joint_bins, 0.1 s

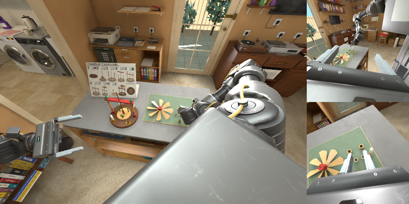R joints 54 75 -121 132 17 -95 -48, 311 -521 137, 36 -65 -67, -87 -48 -1, 32. L joints 60 43 -70 106 -34 45 -142, 426 53 369, -37 -93 -7, -88 37 -29, 110. Torso joints 925. Base. Head -39 50. Camera 109 -50 757, 50 -41 -76, -64 -77 0

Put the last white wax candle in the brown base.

121 129 129 124 143 130 122 74 128 128 128 128 128 128 128 255 128 128 128 128 128 128
